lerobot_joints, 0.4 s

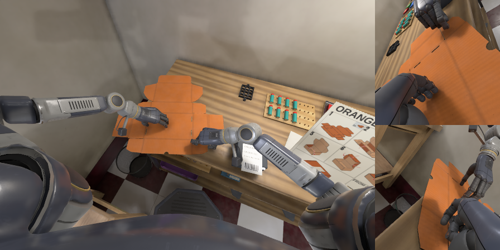R joints 65 43 -108 100 76 -49 -57, 365 -37 2, 10 18 -98, 5 98 19, 30, tips 16 16 107, 16 78 107, 6 44 74, -10 40 66, -21 39 60. L joints 59 85 -126 91 129 -29 -81, 441 199 15, 13 1 -99, -19 98 -2, 76, tips 2 -6 123, 20 -98 124, 4 -96 125, -12 -97 122, -27 -94 107. Torso joints 607. Base. Head 6 59. Camera 97 5 633, 51 5 -86, 10 -99 0
{"right_j1.pos": 64.7, "right_j2.pos": 43.3, "right_j3.pos": -107.9, "right_j4.pos": 100.1, "right_j5.pos": 76.3, "right_j6.pos": -49.5, "right_j7.pos": -57.4, "right_grip.pos": 31, "right_thumb_x.pos": 15.9, "right_thumb_y.pos": 16.2, "right_thumb_z.pos": 106.9, "right_index_x.pos": 16.1, "right_index_y.pos": 77.8, "right_index_z.pos": 107.0, "right_middle_x.pos": 6.4, "right_middle_y.pos": 43.8, "right_middle_z.pos": 74.2, "right_ring_x.pos": -10.0, "right_ring_y.pos": 40.4, "right_ring_z.pos": 66.0, "right_little_x.pos": -21.0, "right_little_y.pos": 38.8, "right_little_z.pos": 59.6, "left_j1.pos": 58.8, "left_j2.pos": 84.7, "left_j3.pos": -125.8, "left_j4.pos": 91.2, "left_j5.pos": 128.5, "left_j6.pos": -28.5, "left_j7.pos": -80.8, "left_grip.pos": 80, "left_thumb_x.pos": 2.2, "left_thumb_y.pos": -5.5, "left_thumb_z.pos": 123.2, "left_index_x.pos": 20.1, "left_index_y.pos": -98.0, "left_index_z.pos": 124.3, "left_middle_x.pos": 4.2, "left_middle_y.pos": -95.7, "left_middle_z.pos": 124.7, "left_ring_x.pos": -12.4, "left_ring_y.pos": -96.5, "left_ring_z.pos": 121.6, "left_little_x.pos": -27.5, "left_little_y.pos": -93.7, "left_little_z.pos": 107.5, "t1.pos": 607.3, "forward.pos": 0.0, "left.pos": 0.0, "turn_left.pos": 0.0, "pan.pos": 5.8, "tilt.pos": 59.1}

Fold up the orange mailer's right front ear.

{"right_j1.pos": 61.8, "right_j2.pos": 42.3, "right_j3.pos": -106.8, "right_j4.pos": 100.4, "right_j5.pos": 73.2, "right_j6.pos": -48.9, "right_j7.pos": -53.4, "right_grip.pos": 31, "right_thumb_x.pos": 16.0, "right_thumb_y.pos": 16.3, "right_thumb_z.pos": 107.3, "right_index_x.pos": 16.1, "right_index_y.pos": 78.0, "right_index_z.pos": 107.1, "right_middle_x.pos": 6.4, "right_middle_y.pos": 43.7, "right_middle_z.pos": 73.5, "right_ring_x.pos": -10.1, "right_ring_y.pos": 40.8, "right_ring_z.pos": 66.1, "right_little_x.pos": -21.4, "right_little_y.pos": 38.8, "right_little_z.pos": 59.4, "left_j1.pos": 58.7, "left_j2.pos": 83.1, "left_j3.pos": -126.8, "left_j4.pos": 89.4, "left_j5.pos": 128.3, "left_j6.pos": -28.9, "left_j7.pos": -81.3, "left_grip.pos": 84, "left_thumb_x.pos": 14.6, "left_thumb_y.pos": 0.2, "left_thumb_z.pos": 124.1, "left_index_x.pos": 20.8, "left_index_y.pos": -94.3, "left_index_z.pos": 125.6, "left_middle_x.pos": 4.4, "left_middle_y.pos": -95.7, "left_middle_z.pos": 125.1, "left_ring_x.pos": -12.5, "left_ring_y.pos": -96.3, "left_ring_z.pos": 121.6, "left_little_x.pos": -28.2, "left_little_y.pos": -96.6, "left_little_z.pos": 105.9, "t1.pos": 606.0, "forward.pos": 0.0, "left.pos": -0.2, "turn_left.pos": 0.0, "pan.pos": 5.8, "tilt.pos": 59.1}
